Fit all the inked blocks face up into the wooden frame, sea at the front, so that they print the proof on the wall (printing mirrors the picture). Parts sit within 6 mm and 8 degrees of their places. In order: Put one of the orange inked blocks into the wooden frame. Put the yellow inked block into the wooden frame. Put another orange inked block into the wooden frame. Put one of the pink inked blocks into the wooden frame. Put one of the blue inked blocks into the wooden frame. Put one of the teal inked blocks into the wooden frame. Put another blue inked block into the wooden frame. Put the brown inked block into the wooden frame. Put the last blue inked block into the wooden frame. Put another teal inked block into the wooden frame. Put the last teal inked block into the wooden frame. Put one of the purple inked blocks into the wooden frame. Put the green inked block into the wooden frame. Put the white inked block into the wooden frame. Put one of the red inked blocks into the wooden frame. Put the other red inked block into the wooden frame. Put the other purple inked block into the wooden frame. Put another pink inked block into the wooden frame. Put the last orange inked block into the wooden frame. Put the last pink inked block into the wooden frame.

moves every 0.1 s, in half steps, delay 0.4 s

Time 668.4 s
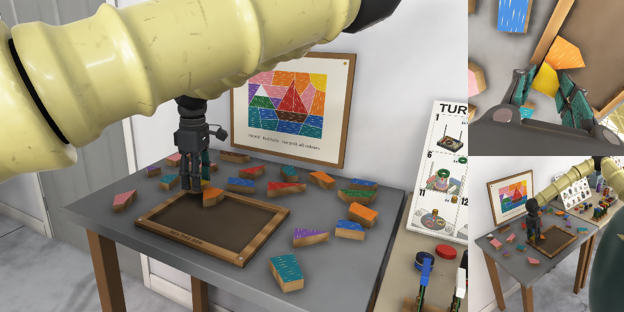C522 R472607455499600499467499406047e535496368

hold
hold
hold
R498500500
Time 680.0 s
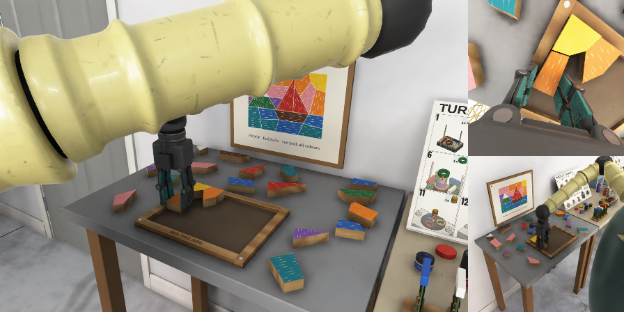C522 R461609438499600500594501467042e540503361

hold
R498498500
R500488500
R498478500
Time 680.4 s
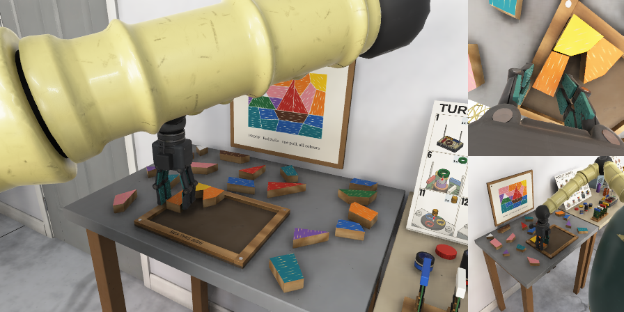C522 R461609438499600500594501467051e540503361

R485460501500498500500
R466448504498494500506e489474512
R434456510498490500500e475478541
R406476514500488500500e460478568
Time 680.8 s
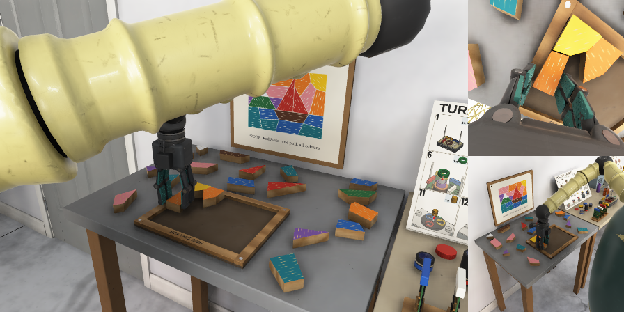C522 R461608438499600500594501467050e540501361

R391490516500486500500e448484586
R391500514498486500500e445494589
R406506512500490500500e450504578
R428510509500492502500
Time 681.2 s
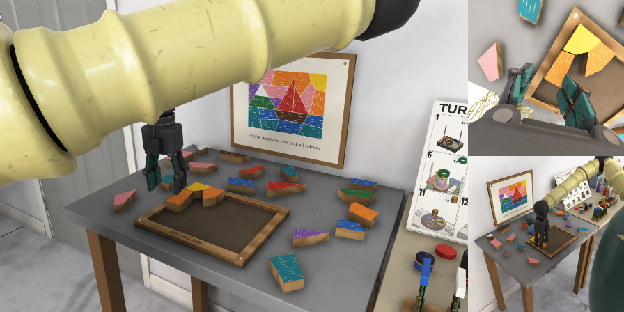C522 R451599439499600499596500472056e534496369

R455514505500496502500
R477512502
R491508502
R498504501
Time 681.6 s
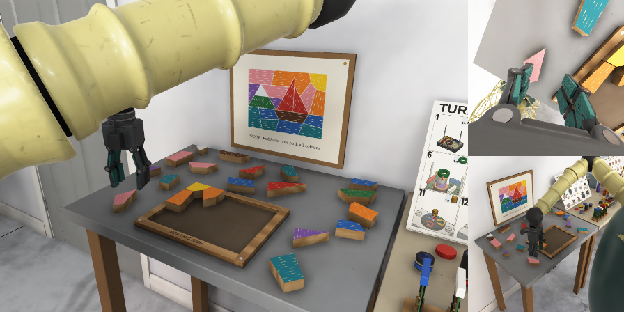C522 R429599442500600499598500481056e523495386

hold
hold
hold
R500510500
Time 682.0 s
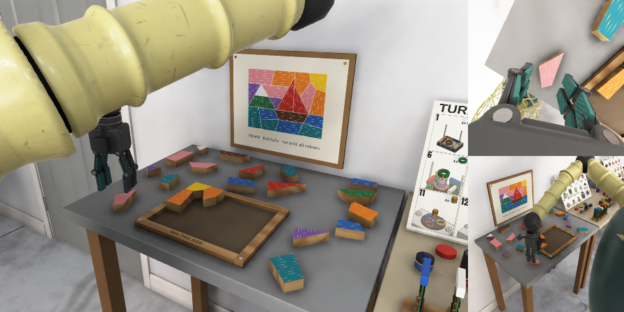C522 R424601443500600499598500482056e520496390

R500520502500498500500
R500528502e500520508
R501530502e500522508
R500526500e498516508
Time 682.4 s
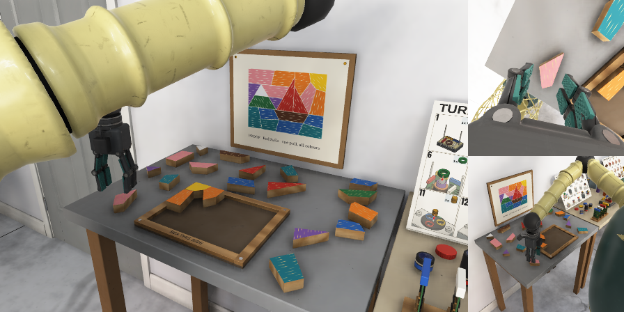C522 R424602443500600499598500482056e520496390

R498520500e499510506
R498510500e500504502
R500502500500500500478e500502500
hold
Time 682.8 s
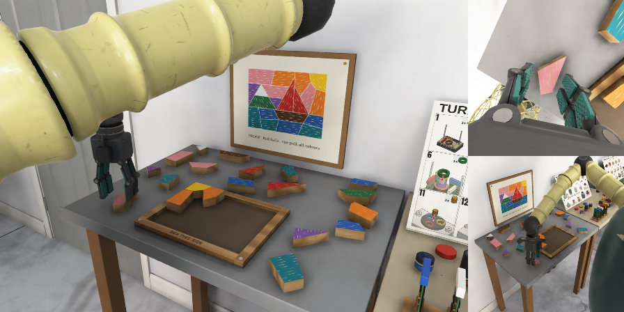C522 R424609443500600499599500483056e520500392

hold
hold
hold
hold
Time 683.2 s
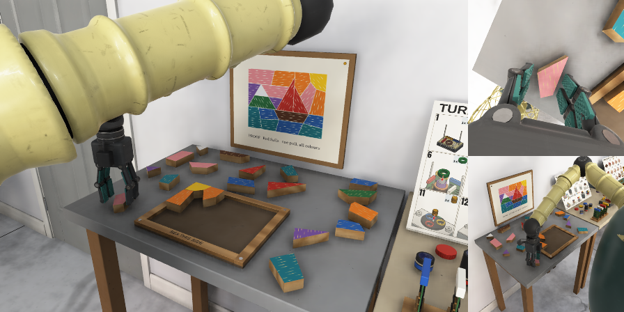C522 R424610443500600499598500483042e520501392

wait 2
R500488500
R500476500
R509462498500508500500
R519456497500520500500e515476471
R534464496500542500500e521482464
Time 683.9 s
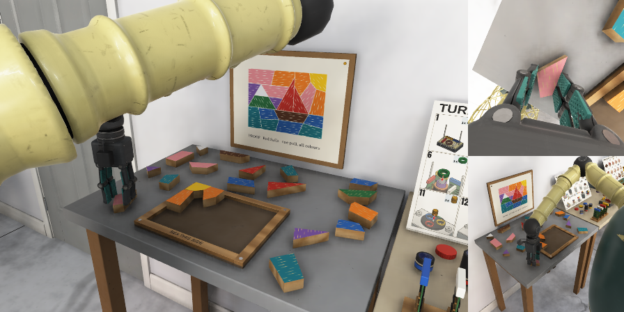C522 R424609443500600499598500483039e520500392

R544478497500564500500e524484461
R546490497500580500500e521488464
R544494497499588498500e518490469
R542498496499592498500e515490471
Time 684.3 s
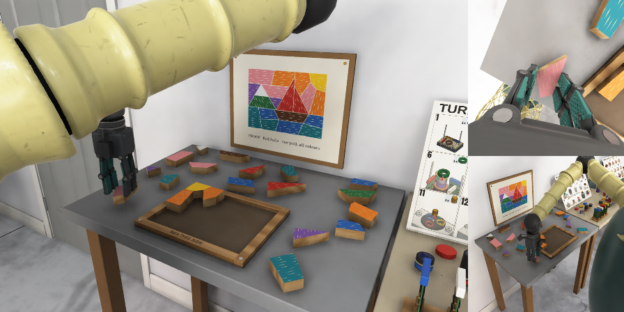C522 R427601443499600499596500472039e523495386

R540500498500592498500e515488471
R538500497500590498500e513490474
R536498497500590500500e513488472
R534500496500590500500e513490474
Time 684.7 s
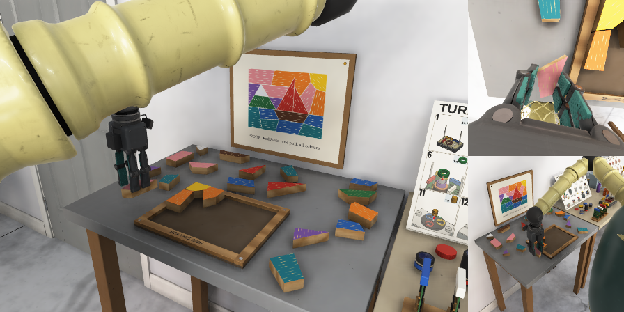C522 R437599442500600499561499421039e528493378

R533498498500590500500e510492476
R535498498500590498500e510490476
R536500497500590498500e510490476
R536500497500590500500e511490474
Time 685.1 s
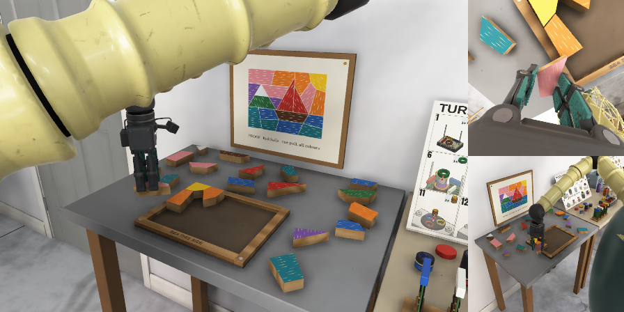C522 R447599441499600499487499401039e531491372

R536500497500592500500e508490475
R540498496500592500500e509490473
R542498496500590498500e509490473
R542502496499584498500e510494476
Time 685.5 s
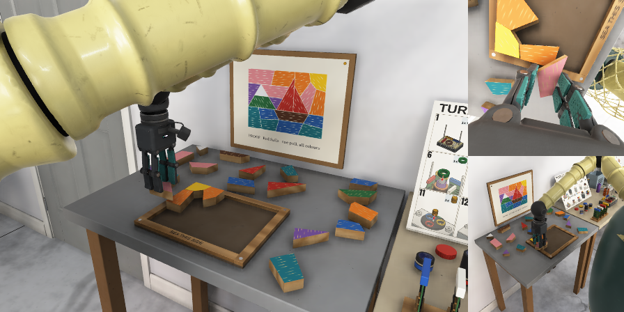C522 R454599441500600499433499426039e533489366

R542502498500578500500e511496474
R540502498500564500500e508496475
R532502496500546500500e507498479
R523504498500526500500
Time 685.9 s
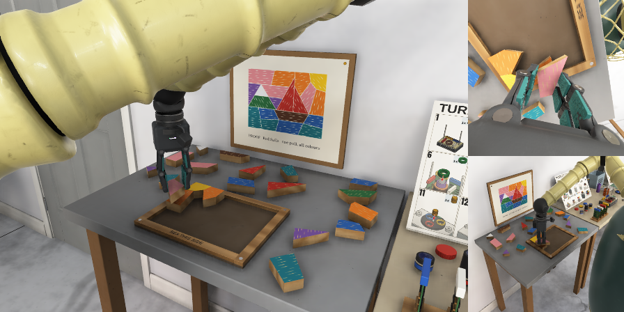C522 R463599440500600499401500486039e535487361

R515506499500510498500
R506506500
R504502499500502500500
hold
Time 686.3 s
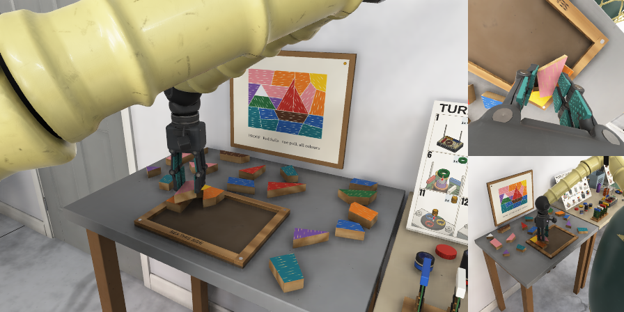C522 R471600439499600499405500530039e537487356

hold
hold
hold
hold
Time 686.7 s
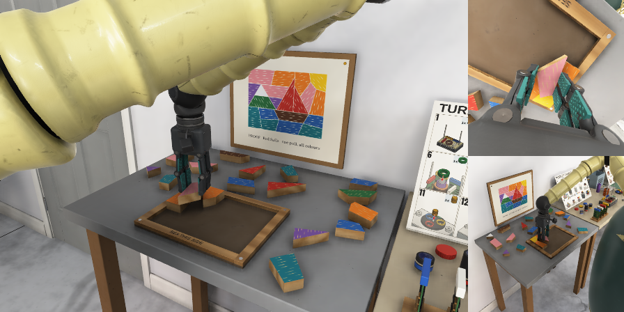C522 R473601439500600499405500532039e538487355

R500500500
hold
hold
hold
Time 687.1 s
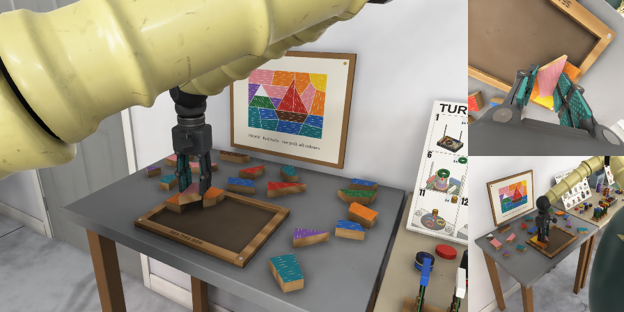C522 R473601439500600499405500532039e538487355

R500502502
R501506504
R501508504
R500506502
R498506500
R498506500
R499506504
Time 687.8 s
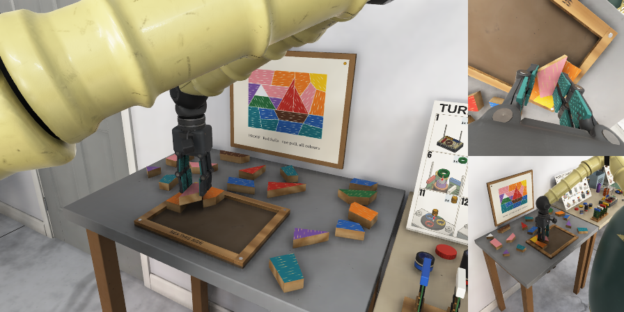C522 R473602440500600499405500532039e538488356

R500506506
R502506507
R502506507
R500506506
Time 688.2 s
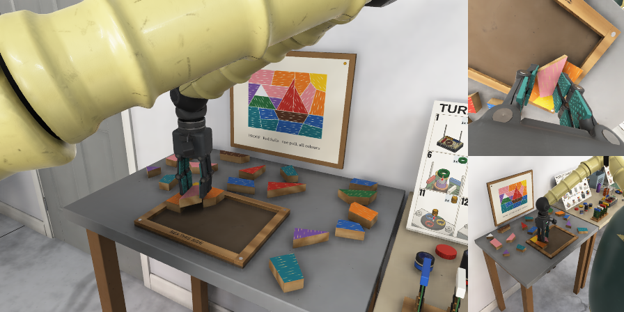C522 R473604440500600499405500532039e537488357

R499506506
R499508504
R500508500e504512501
R500506500e504510499
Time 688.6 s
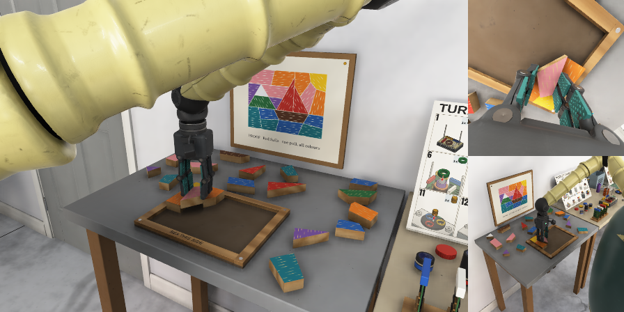C522 R473605442500600499405500532039e537489358

R500502500
hold
hold
hold
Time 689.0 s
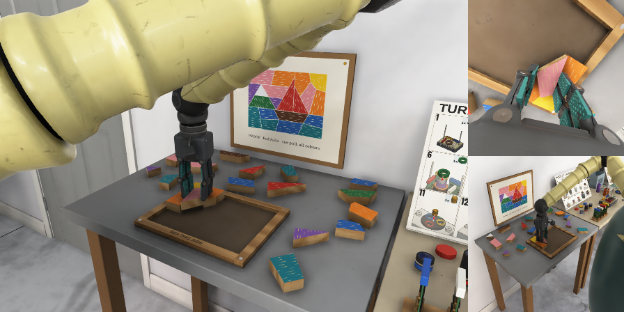C522 R474607442500600499405500532039e537491359

hold
R498498500
hold
R498500500500502500514
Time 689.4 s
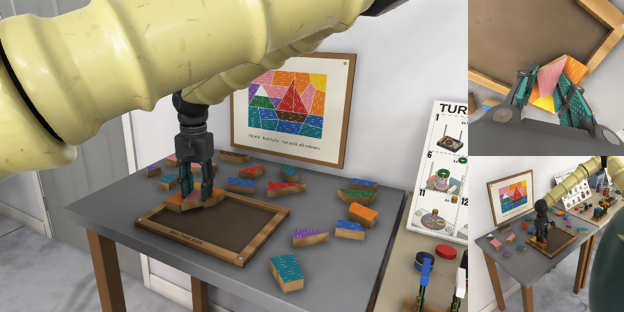C522 R474607442500600499405500532039e537491359

R500502500500502500508
R500500500
hold
R498498500
R498490500
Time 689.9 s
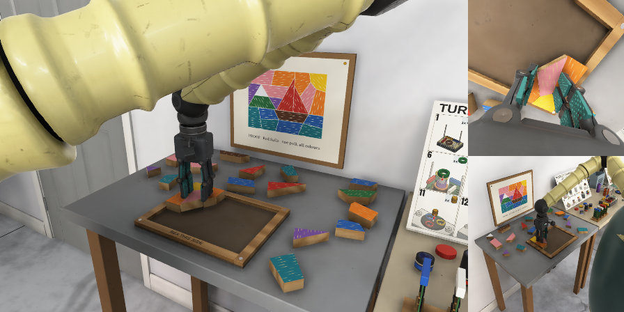C522 R473607442500600499406500533050e537491359

R502478499
R518464492500498500500
R539456483500494500505e518490445
R569468470500492500500e530502419
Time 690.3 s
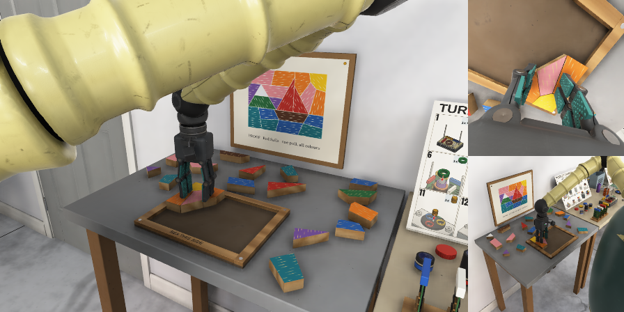C522 R473605442500600499406500533048e537490359

R595486458500490500506e534514405
R606494454500488500500e533520401
R609498453500488500506e528524402
R609500453500486500500e524528403
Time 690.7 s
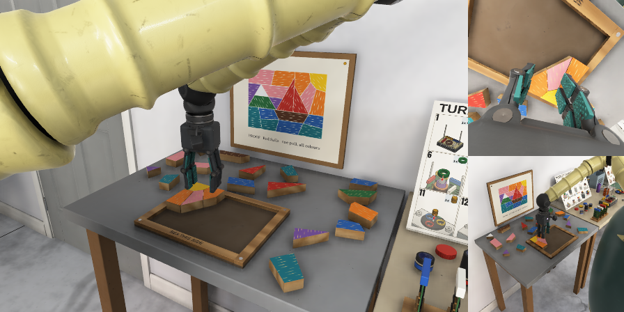C522 R482598438500600499404500529053e541488347

R609500453499484498500e519528408
R609500453499484498500e513526415
R611500453499484498500e510526418
R611498453500484498500e507530423
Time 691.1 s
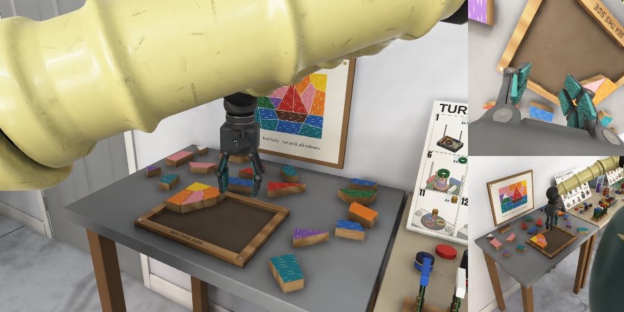C522 R506598428499600500402499520064e548494325

R609498453500486498500e504528427
R609502453498488500500e502528435
R604502456498488500500e500526449
R587506464499490498500e500522459
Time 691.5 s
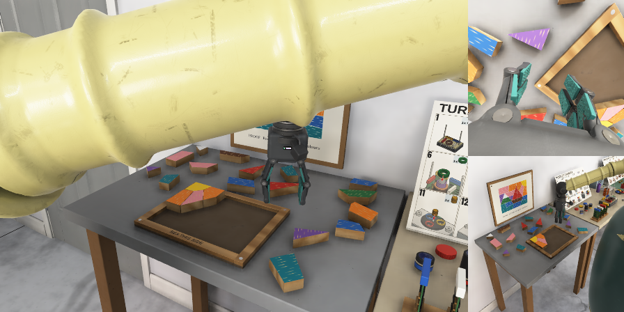C522 R530598418499600500400499507064e550500306

R569510472
R543512484499498498500
R520512493500498498500
R505510497
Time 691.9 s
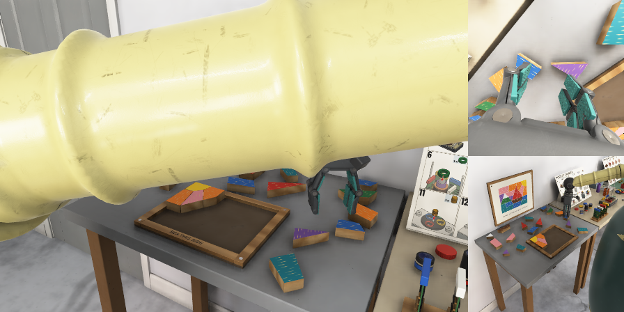C522 R554599407498600500400498498064e551506293

R500504500
hold
hold
hold
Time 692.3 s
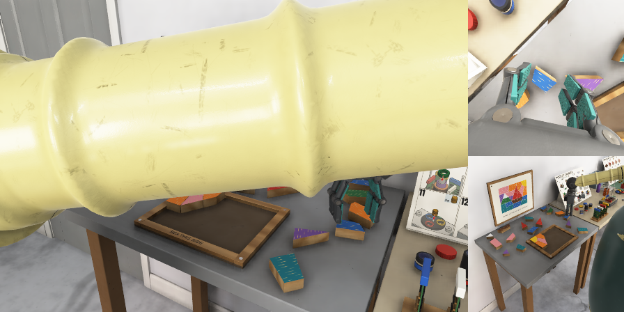C522 R559602405499600500400499497064e551508291

R498498500
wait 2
R498506500
R496514499
R495524497
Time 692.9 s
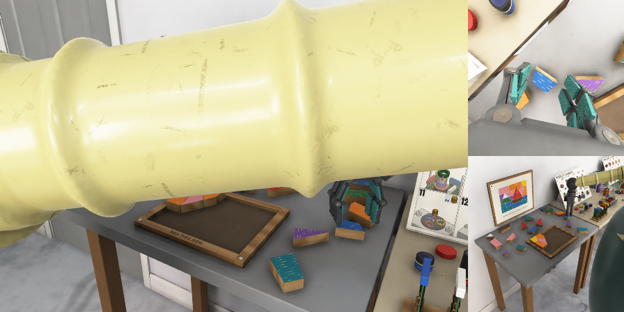C522 R559602405499600500400499497064e551508291

R497532497
R498530500
R498522501
R498514500
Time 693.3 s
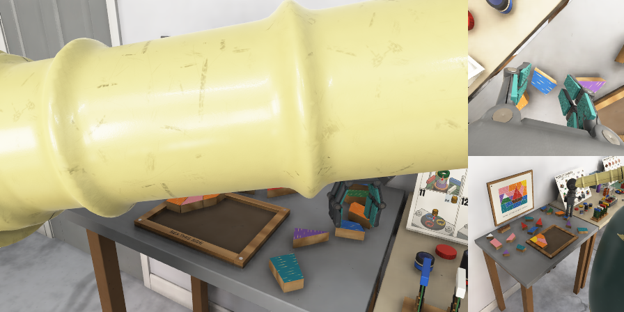C522 R558606405499600500400499497064e551508292

R498512500
hold
R500502500500500500486
hold
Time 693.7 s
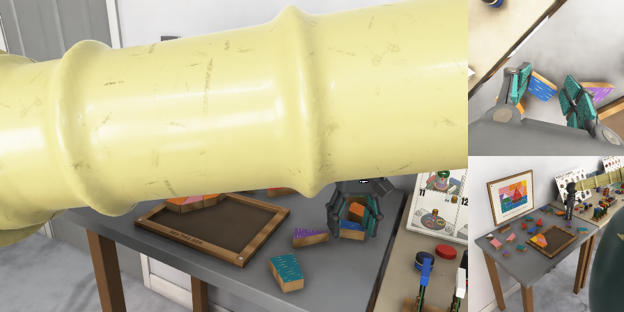C522 R558610405499600500400499497064e551509293

R498498500
hold
hold
hold
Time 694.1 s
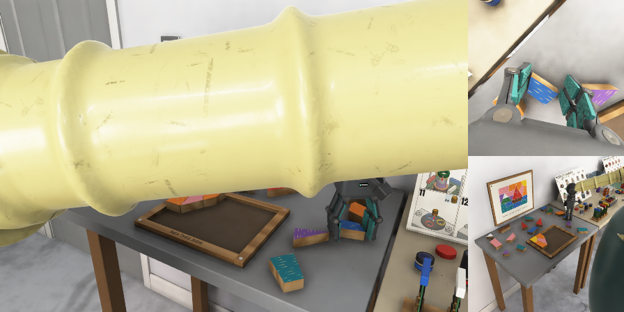C522 R559612405499600500400499497055e551509293

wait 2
R498488500
R496476501
R485460502e498496491
R468450506e498494493
R435458513500502500500e498486501
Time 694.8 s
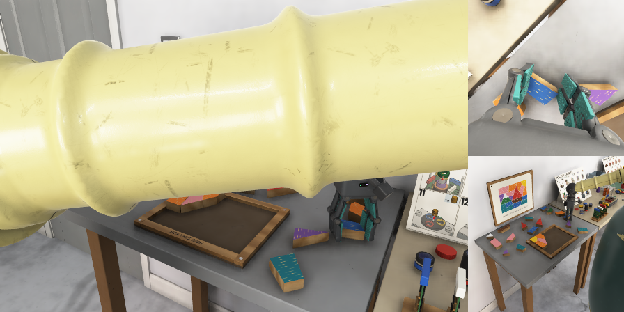C522 R558610405499600500400499497055e551509293

R403476519e500482518
R388490522498504500500e501478531
R383498523e501476539
R383500523500504502500e501478548
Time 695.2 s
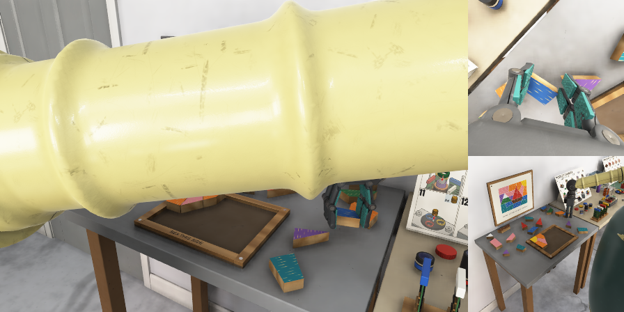C522 R548601407500600500400500498055e550507292

R381500522501504502500e499478555
R381500524501506502500e497474561
R381500522500506502500e495474571
R381500522500504502500e490472580
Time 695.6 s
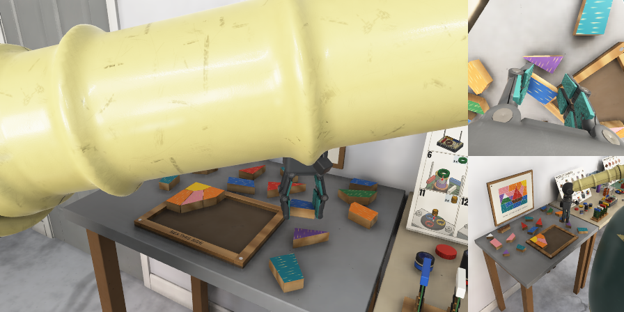C522 R526601411500600499400500501055e550502301

R383500523500504502500e487472585
R383498524501504502500e484476589
R381500524501504502500e481476594
R383500523500504502500e475478599
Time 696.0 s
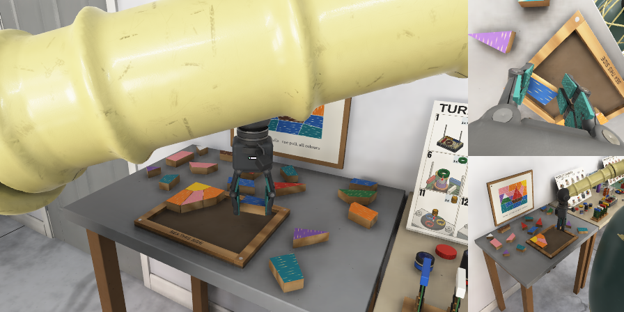C522 R500601415500600499400500504055e549496317

R388502522500504502500e472480598
R405504518e470486587
R424506514e477492568
R452506511501502502500
